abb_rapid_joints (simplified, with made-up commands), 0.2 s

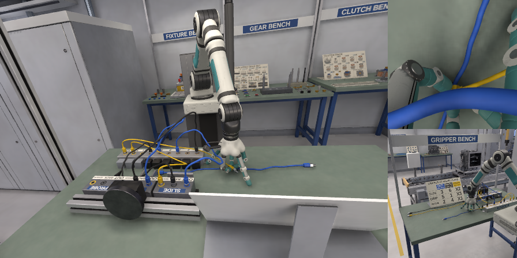R joints -15 36 109 0 35 -124, 544 134 6, 0 0 -100, -75 66 0, 13, tips 0 -14 133, 103 -33 138, 8 12 132, -8 12 132, -101 -33 139. Torso joints 659. Base. Camera 1152 87 473, -90 -14 -41, -10 99 -11
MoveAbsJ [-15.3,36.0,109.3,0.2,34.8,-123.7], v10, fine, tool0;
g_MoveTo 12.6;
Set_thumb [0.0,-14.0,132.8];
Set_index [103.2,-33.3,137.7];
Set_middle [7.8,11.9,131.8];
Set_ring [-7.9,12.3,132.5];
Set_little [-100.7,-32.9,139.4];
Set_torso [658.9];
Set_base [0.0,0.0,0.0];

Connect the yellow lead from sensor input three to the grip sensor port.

g_MoveTo 0.0;
Set_thumb [0.0,-4.9,126.2];
Set_index [100.3,-32.3,140.0];
Set_middle [4.4,5.2,126.8];
Set_ring [-4.0,4.8,127.4];
Set_little [-100.7,-32.2,139.7];
